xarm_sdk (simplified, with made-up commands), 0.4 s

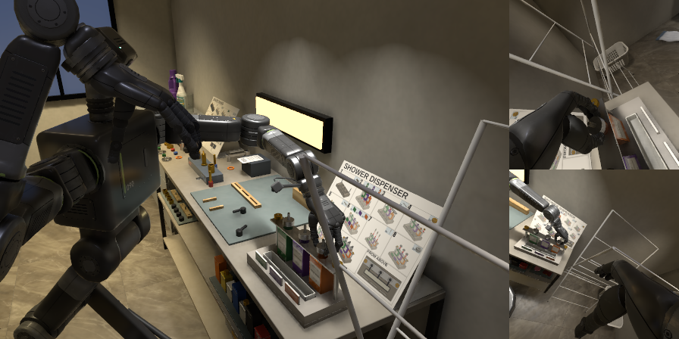R 322 -344 548, 0 0 -100, 89 45 0, 96, tips 15 -12 123, 21 106 124, 4 106 125, -13 107 122, -28 104 102. L 572 28 167, 0 1 -100, -74 67 1, 28, tips 15 -24 124, 24 -66 125, 7 -69 125, -10 -41 57, -22 -41 51. Base. Camera 596 -845 736, -21 90 -37, 98 22 -2
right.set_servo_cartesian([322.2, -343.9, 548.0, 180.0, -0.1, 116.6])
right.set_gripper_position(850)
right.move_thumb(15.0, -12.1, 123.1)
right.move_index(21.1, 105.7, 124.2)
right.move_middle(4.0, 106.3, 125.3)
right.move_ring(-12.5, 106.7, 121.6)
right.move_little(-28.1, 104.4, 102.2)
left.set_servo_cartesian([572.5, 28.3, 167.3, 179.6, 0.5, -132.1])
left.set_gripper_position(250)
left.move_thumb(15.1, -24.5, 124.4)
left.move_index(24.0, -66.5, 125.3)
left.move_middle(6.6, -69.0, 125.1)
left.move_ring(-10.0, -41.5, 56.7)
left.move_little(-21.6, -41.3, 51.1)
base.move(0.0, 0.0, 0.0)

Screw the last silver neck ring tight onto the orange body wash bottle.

right.set_servo_cartesian([322.4, -344.0, 547.9, 180.0, 0.0, 116.6])
right.move_thumb(14.9, -12.0, 123.1)
left.set_servo_cartesian([574.3, 28.4, 166.9, 179.8, 0.4, -168.2])
left.set_gripper_position(118)
left.move_thumb(15.2, -38.5, 120.8)
left.move_index(23.1, -59.6, 123.2)
left.move_middle(6.0, -62.6, 123.1)
left.move_ring(-9.9, -42.9, 55.7)
left.move_little(-21.3, -41.3, 51.0)
